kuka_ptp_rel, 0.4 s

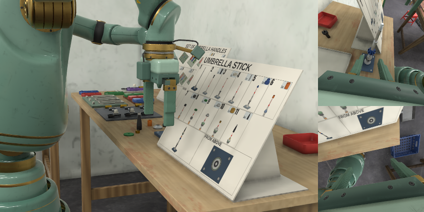R joints 13 130 -32 140 112 -49 46, 291 -407 161, 0 0 -100, 0 -100 0, 110. L joints 85 36 -84 107 -99 54 -42, 472 -14 168, 0 -73 -68, -100 0 0, 41. Torso joints 253. Base. Camera -26 -1220 353, 36 91 -19, 93 -36 1

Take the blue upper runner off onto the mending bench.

L: PTP_REL {A1 1.01, A2 -5.83, A3 -0.33, A4 -2.87, A5 -2.60, A6 -0.04, A7 4.22}
